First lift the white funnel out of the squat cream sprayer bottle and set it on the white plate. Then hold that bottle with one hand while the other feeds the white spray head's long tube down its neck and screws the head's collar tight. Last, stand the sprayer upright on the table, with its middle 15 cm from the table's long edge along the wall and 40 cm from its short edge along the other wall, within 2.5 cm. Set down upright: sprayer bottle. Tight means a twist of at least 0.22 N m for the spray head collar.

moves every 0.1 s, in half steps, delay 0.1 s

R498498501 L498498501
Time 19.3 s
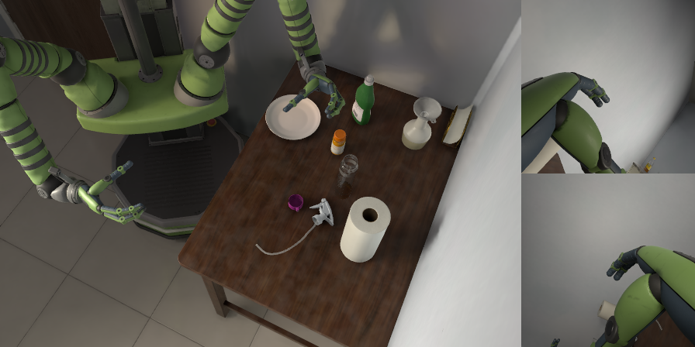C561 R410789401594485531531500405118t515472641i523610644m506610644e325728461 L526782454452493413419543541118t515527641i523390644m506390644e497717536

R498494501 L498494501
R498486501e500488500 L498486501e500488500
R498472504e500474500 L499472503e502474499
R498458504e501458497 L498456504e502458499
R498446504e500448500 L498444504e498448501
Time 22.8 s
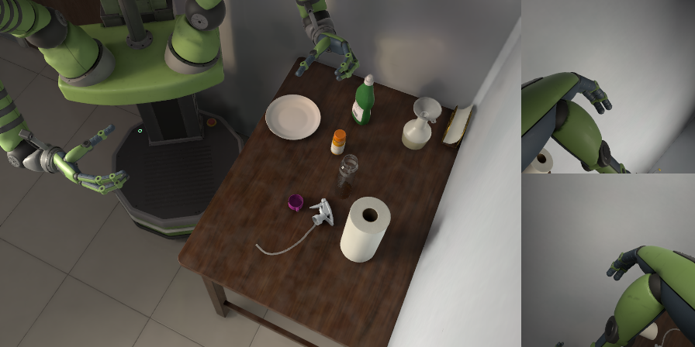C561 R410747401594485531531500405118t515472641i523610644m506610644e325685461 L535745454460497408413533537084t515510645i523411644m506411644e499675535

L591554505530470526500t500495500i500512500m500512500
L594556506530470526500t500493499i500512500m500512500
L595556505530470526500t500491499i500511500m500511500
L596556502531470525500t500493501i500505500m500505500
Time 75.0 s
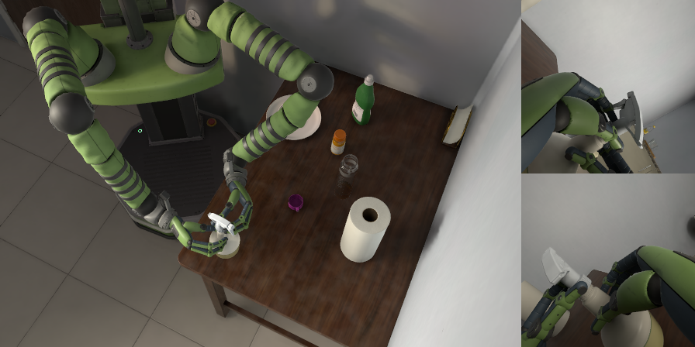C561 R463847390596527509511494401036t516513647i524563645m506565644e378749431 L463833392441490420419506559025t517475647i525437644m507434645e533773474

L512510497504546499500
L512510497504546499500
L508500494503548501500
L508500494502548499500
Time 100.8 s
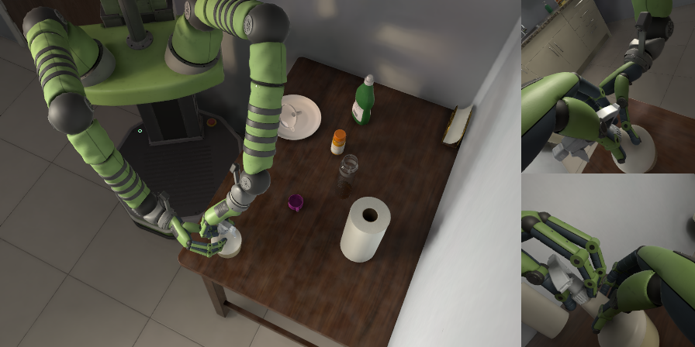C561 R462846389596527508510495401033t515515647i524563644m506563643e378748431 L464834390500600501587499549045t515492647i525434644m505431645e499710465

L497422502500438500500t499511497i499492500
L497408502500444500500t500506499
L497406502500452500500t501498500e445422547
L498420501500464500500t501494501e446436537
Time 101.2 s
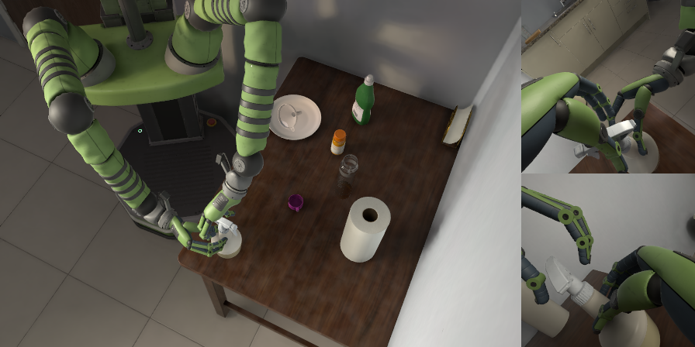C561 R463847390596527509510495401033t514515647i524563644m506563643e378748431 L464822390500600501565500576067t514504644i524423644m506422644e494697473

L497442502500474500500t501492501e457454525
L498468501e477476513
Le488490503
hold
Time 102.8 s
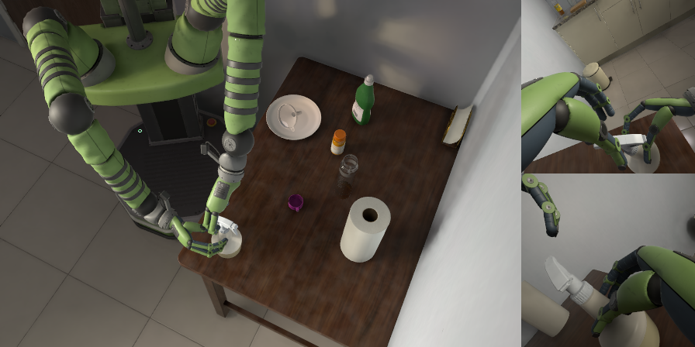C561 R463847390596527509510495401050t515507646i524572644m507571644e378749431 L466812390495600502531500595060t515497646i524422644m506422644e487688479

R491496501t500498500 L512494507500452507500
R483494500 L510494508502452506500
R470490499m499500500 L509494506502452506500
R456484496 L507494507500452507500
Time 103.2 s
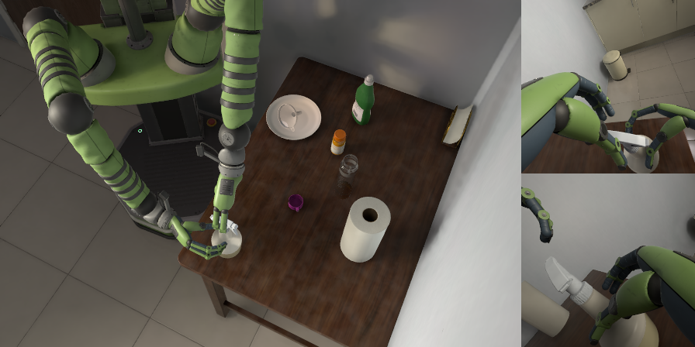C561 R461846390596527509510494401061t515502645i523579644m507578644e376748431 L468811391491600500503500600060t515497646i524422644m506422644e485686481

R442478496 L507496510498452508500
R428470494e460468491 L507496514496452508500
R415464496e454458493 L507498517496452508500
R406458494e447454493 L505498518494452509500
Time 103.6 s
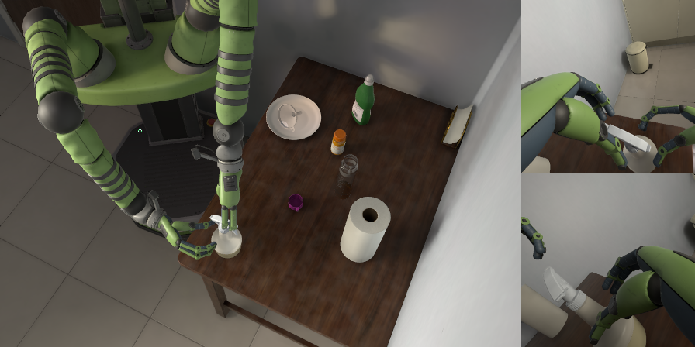C561 R452843389596527508510494401061t515503646i523579644m506578644e370742429 L469811392486599496475500597060t515497646i524422644m506422644e485685483

R405454492e443452495 L504498519495454511500
R412456492e444454497 L502498518494454509500
R423460494e451458500 L504500519494454509500
R440468497e464470500 L504500519492452510500
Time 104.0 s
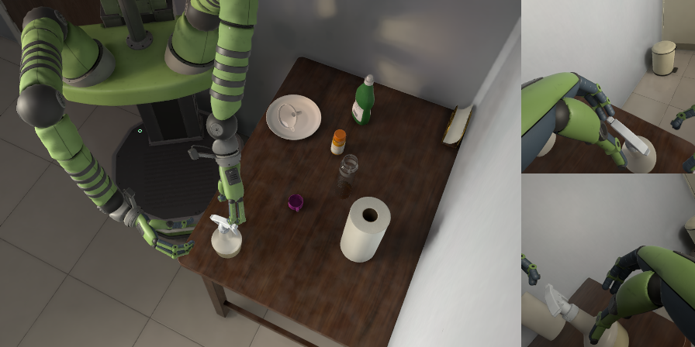C561 R436836387596527508510494401061t515503646i523579644m506578644e361734429 L470811395483598489450501586060t515497646i524422644m506422644e486685484

R457478498 L504500519492452510500
R474486498 L502500521491454511500
R488492501 L499500523491454511500
L495502528488456511500
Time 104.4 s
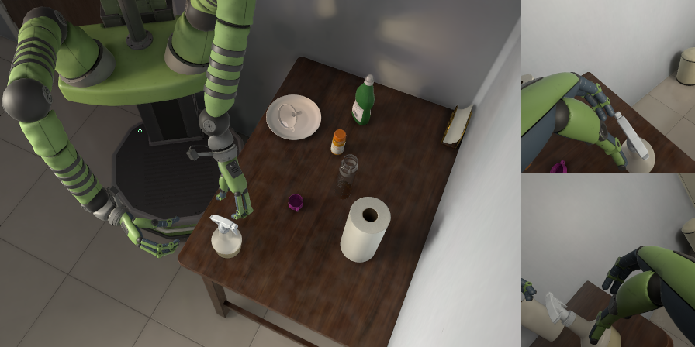C561 R429832387596527509510495401061t515503646i523579644m506578644e358732429 L470811397481596479428501569060t515497646i524422644m506422644e485685484

L493502532484456509500
L487504533480458509500
L483506536477458509500
L482508537477460509500
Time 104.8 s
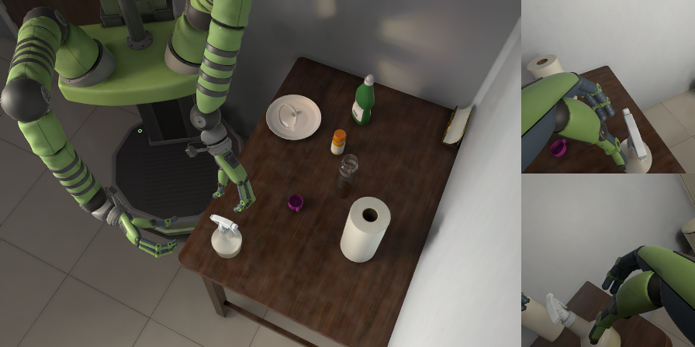C561 R429832387596527509510494401061t515503646i523579644m506578644e357731429 L469811401482592465413502549060t515497646i524422644m506422644e484685483

L480508538476460507500
L481508540474458508500
L480508538474458508500
L480512538474460508500
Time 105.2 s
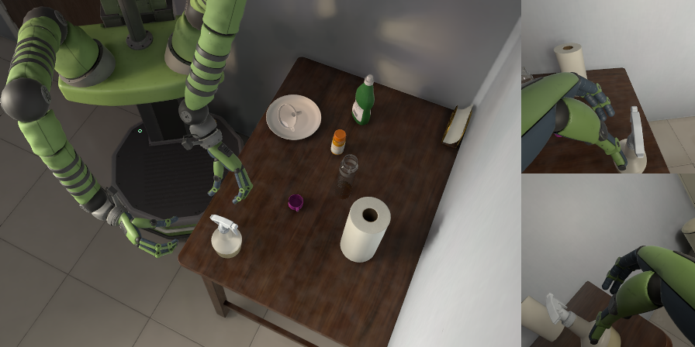C561 R429832387596527509510494401061t515503646i523579644m506578644e358731429 L466813406488585449403503526060t515497646i524422644m506422644e481687478

L479520534475462505500
L482534530471466500500e461554422
L480550524468472495500e452578402
L483564514466478492500
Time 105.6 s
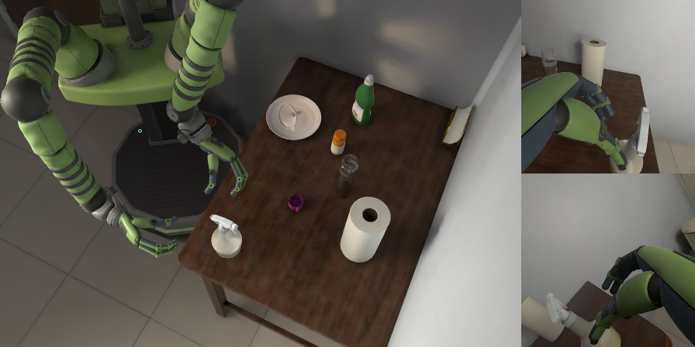C561 R429832387596527509510494401061t515503646i523579644m506578644e358731429 L464816411499576434400503504060t515497646i524422644m506422644e474695467

L485578503466484489500
L490580492469490487500
L493576486475494488500
L498558482482496491500
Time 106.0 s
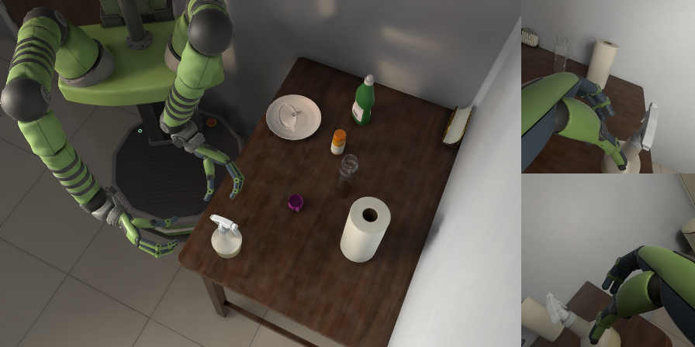C561 R429832387596527509510494401061t515503646i523579644m506578644e358731429 L462828410510562422401509494060t515497646i524422644m506422644e464714449

L500540483
R499498503 L501522487493498497500
hold
L501502497
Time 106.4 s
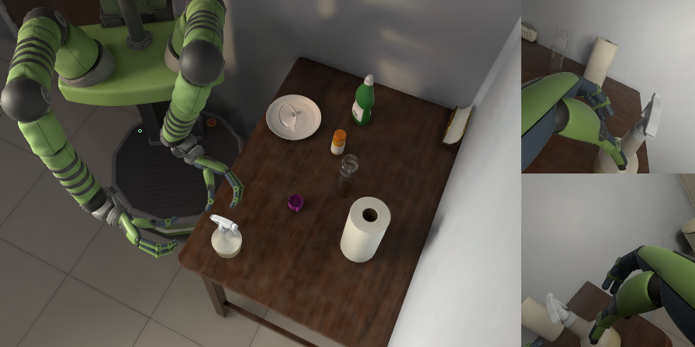C561 R429832387596527509510494401061t515503646i523579644m506578644e358731429 L462835407513556418401512492060t515497646i524422644m506422644e461722445

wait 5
R501498502
hold
hold
L501502497t500499500i500501500
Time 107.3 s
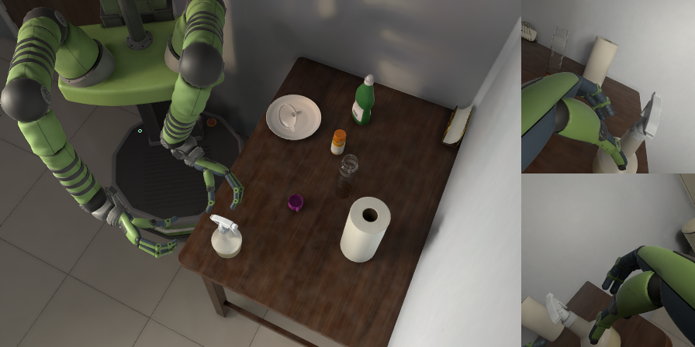C561 R429832387596527509510494401061t515503646i523579644m506578644e358731429 L462835407513556418401512492060t515497646i524422644m506422644e461722445

L500504493t500491501i499506499m500503499
L503512483t500498500i500502500m500502500
L505516475t500492501i499505499m500503499
L508522466t500502500i500499501m500501501
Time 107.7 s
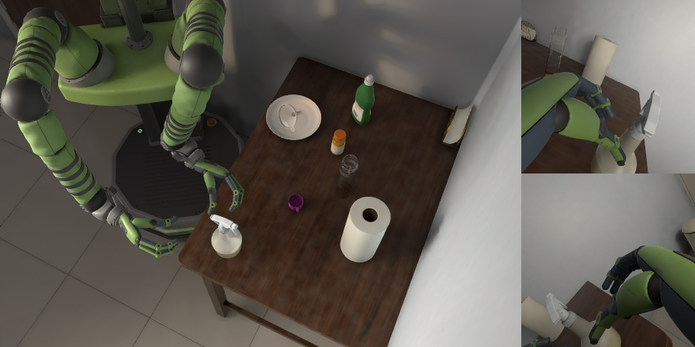C561 R429832387596527509510494401061t515503646i523579644m506578644e358731429 L463837404513556418401512492052t515492646i523426643m506424643e461724444

L508526458
L508530456
L507530454502500499500
L508528458
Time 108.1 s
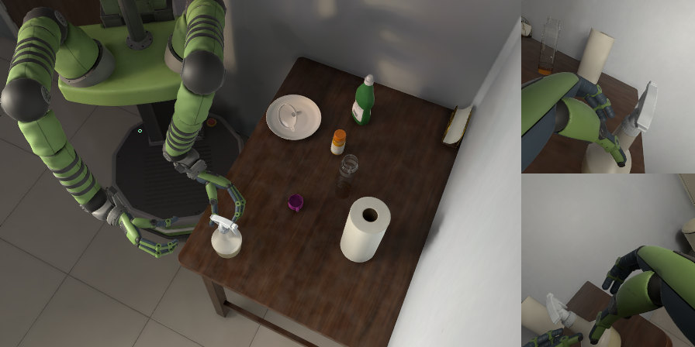C561 R429832387596527509510494401061t515503646i523579644m506578644e358731429 L464842397513556418401512492053t515493646i523425644m506425644e461728442

L508522463
L506516474
L503510483
L502504492
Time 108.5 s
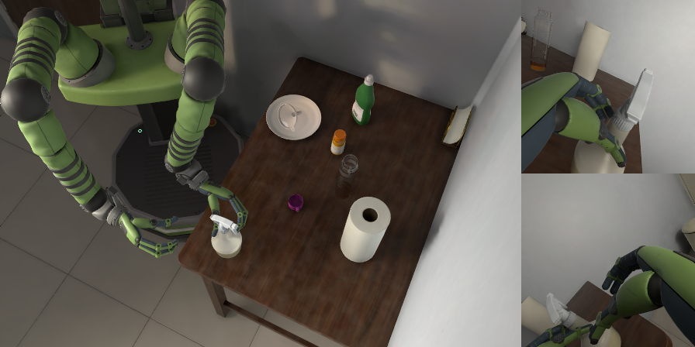C561 R429832387596527509510494401061t515503646i523579644m506578644e358731429 L465845391514556418401512492053t515493646i523425644m506425644e461731441

L501502497
L500500500
hold
hold
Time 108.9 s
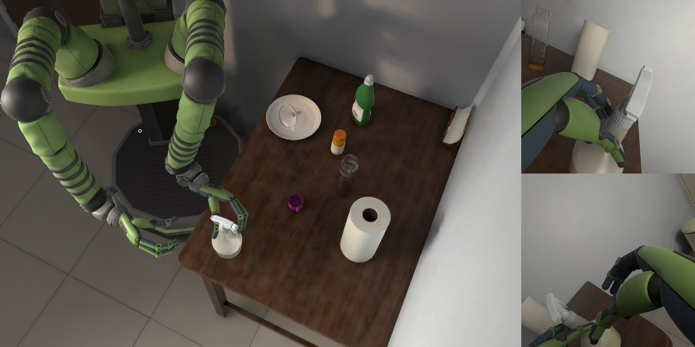C561 R429832387596527509510494401061t515503646i523579644m506578644e358731429 L466846391513556418401512492054t515494646i523425644m506425644e461732441

Lt500499500i500503500m500503500
Lt500496500i500506500m500505500
Lm500505500
Lt500501500i500506500m500505500
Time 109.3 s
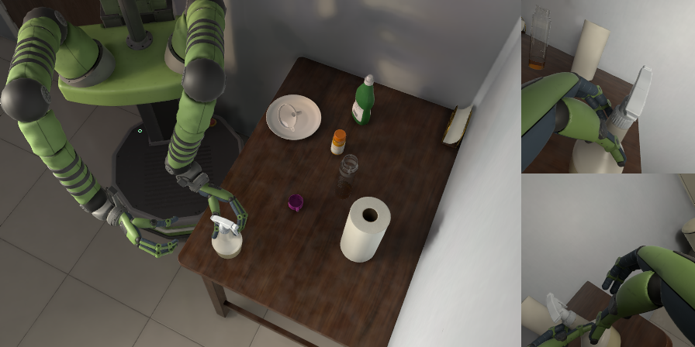C561 R429832387596527509510494401061t515503646i523579644m506578644e358731429 L465846391513556418401512492046t515491646i523430644m506429644e461732441

Li500506500m500505500
Li500506500m500505500
Li500506500m500506500
Li500500499m500506500
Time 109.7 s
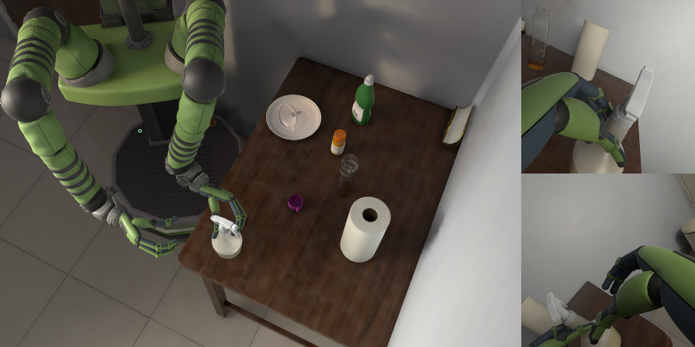C561 R429832387596527509510494401061t515503646i523579644m506578644e358731429 L466845391514556418401512492043t515494646i523436644m506435644e461732441

Li500502500m500501500
Lt500490502i499506498m500502499
Lt501480502i499513496m500504497
Lt501474501i498515494m500507496
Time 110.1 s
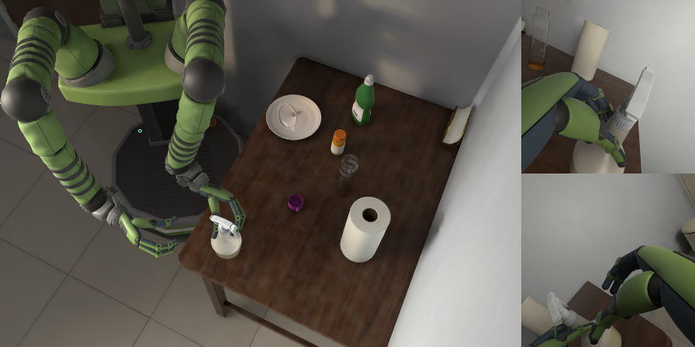C561 R429832387596527509510494401061t515503646i523579644m506578644e358731429 L466845391514556418401512492038t515490647i523438644m506436644e461732441

Lt501478501i498515494m500508496
Lt502479501i497518494m499510497
hold
hold
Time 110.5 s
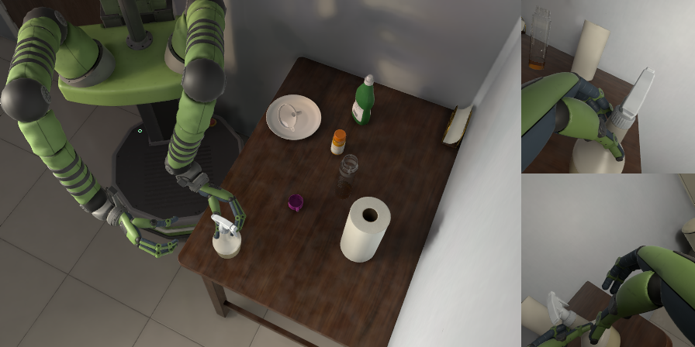C561 R429832387596527509510494401061t515503646i523579644m506578644e358731429 L466845391514556418401512492033t514486647i523438644m506437644e461732441

Lm500510496
hold
hold
hold
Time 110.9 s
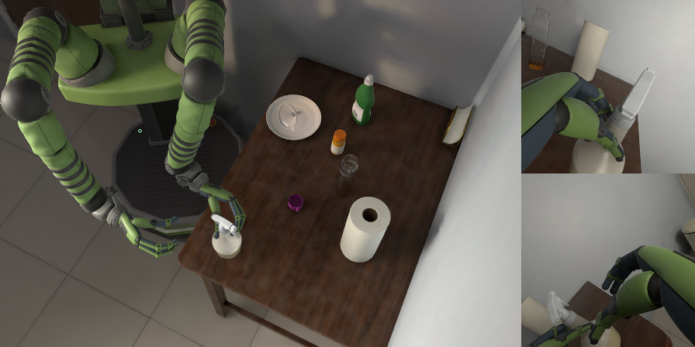C561 R429832387596527509510494401061t515503646i523579644m506578644e358731429 L466845391514556418401513492034t514486647i523438644m506437644e461732441

hold
L499492503
L501482502498500501500
L505466504
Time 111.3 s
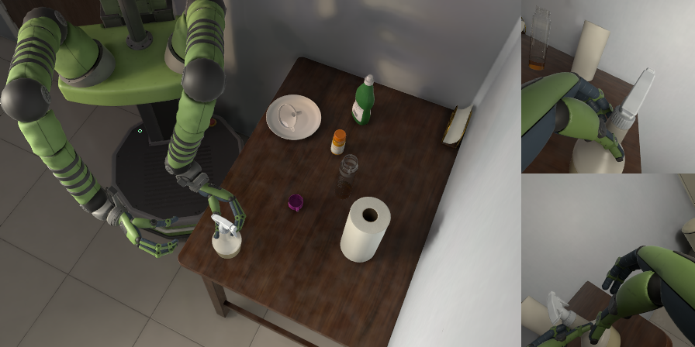C561 R429832387596527509510494401061t515503646i523579644m506578644e358731429 L466845391514556418401512492034t514486647i523438644m506437644e461731441

L511448505497498499500
L524430510
L539416517499496498500
L559406525499494498500t504480501m500508497
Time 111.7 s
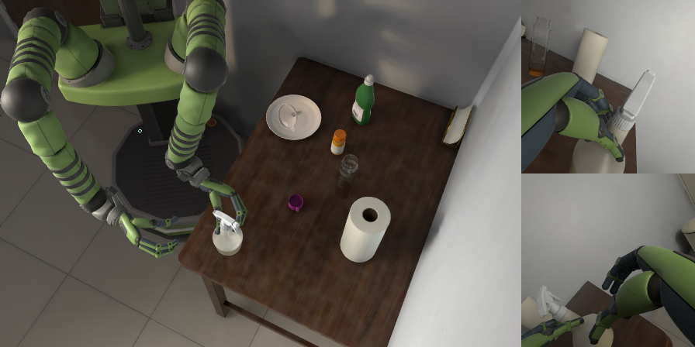C561 R429832387596527509510494401061t515503646i523579644m506578644e358731429 L469835392515555418401512491034t514487647i523438644m506438644e464722445

L575404531
L588402537498494501500
L595404539498492501500
L598402540500492500500
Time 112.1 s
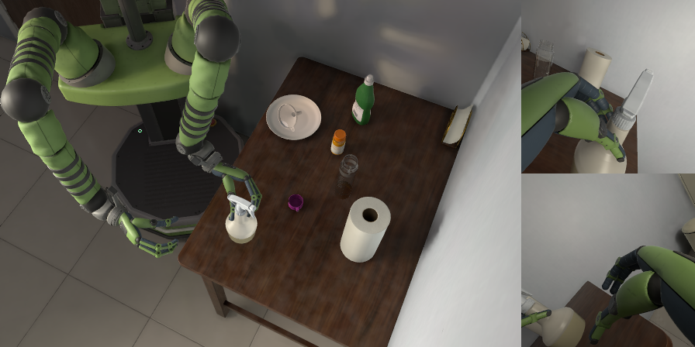C561 R429832387596527509511494401061t515503646i523579644m506578644e358731429 L483819397517555418402512487034t515487648i523438644m506439644e474706456

L598404540500492500500
L599402539499492498500
L598404540499492498500
L599404541499492498500t501479500m500506497
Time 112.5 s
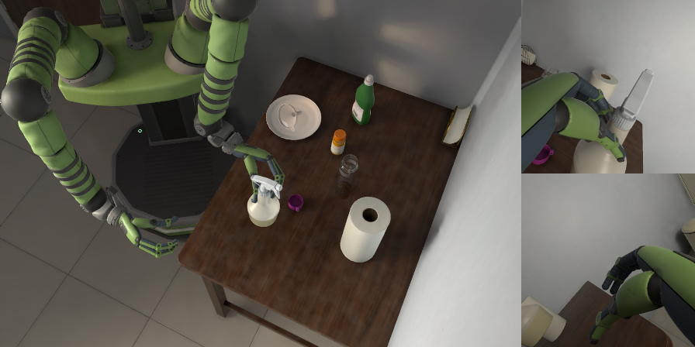C561 R429832387596527509511494401061t515503646i523579644m506578644e358731429 L500804404521555419402512483034t515487648i523438644m506439644e483692473

L596404541500492500500
L599406541500492500500
L599408541500492500500
L603418544500492500500
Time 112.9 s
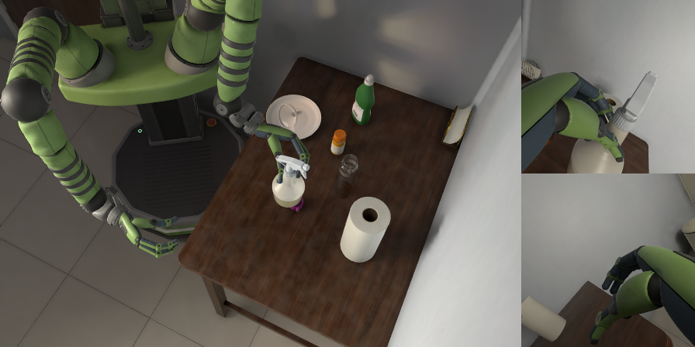C561 R429832387596527509511494401061t515503646i523579644m506578644e358731429 L517788410525555420403512479033t514487647i523438644m506438644e490681494

L606430549499492498500t503481501m499507498
L611448552499490498500
L615464555499490498500
L619478557500490500500
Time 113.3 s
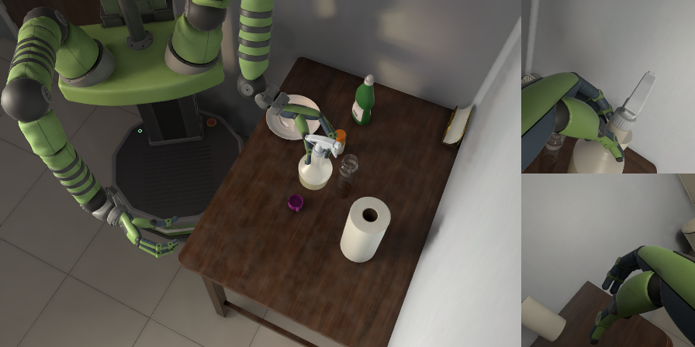C561 R429832387596527509510494401061t515503646i523579644m506578644e358731429 L535779418529555422404513474034t514487647i523438645m506438644e494677510

L624488561500490500500
L625494562500490500500
L623498563499490498500
L624500561499490498500
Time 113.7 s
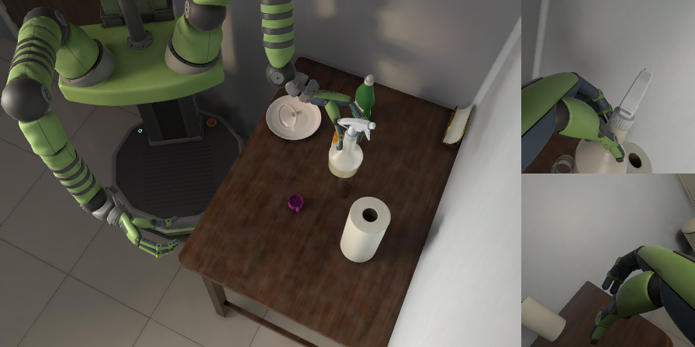C561 R430832387596527509510494401061t515503646i523579644m506578644e358731429 L557778428533555423406512469034t514487647i523438645m505438644e497677516

L622506557500490500500
L620520548500492500500
L616534539500492500500
L614552531
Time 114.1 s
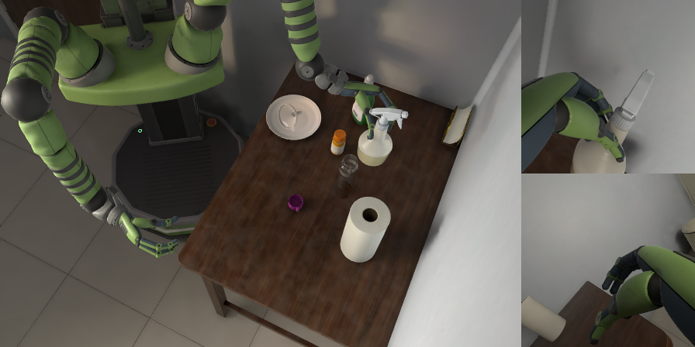C561 R429832387596527509510494401061t515503646i523579644m506578644e358731429 L578781436536555425407512464034t514487647i523438645m505438644e501679515

L607566521499494498500
L598582515
L584594510500496500500
L566604508
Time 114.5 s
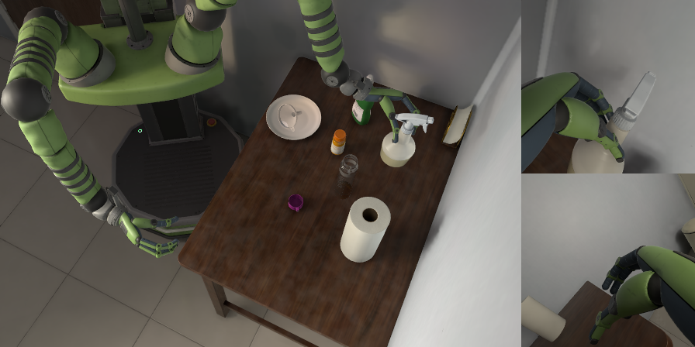C561 R430832387596527509510494401061t515503646i523579644m506578644e358731429 L596794439538555426408513462034t514487647i523438645m505438644e511689503

L546614507500498500500
L526622506
L511628505
L501628502
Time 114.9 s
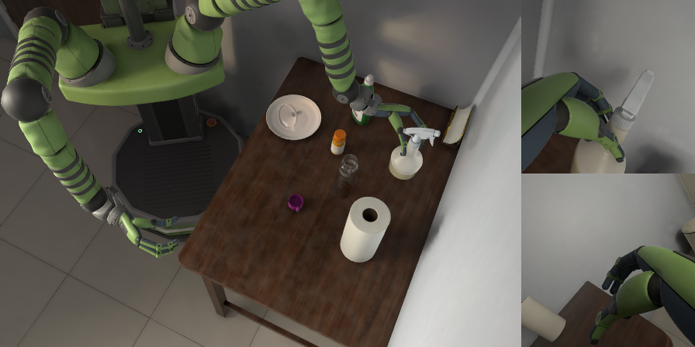C561 R430832387596527509510494401061t515503646i523579644m506578644e358731429 L602815440539555426409512461034t514487647i523438645m505438644e522705492

L499620503
L497606502
L497590502
L497572502
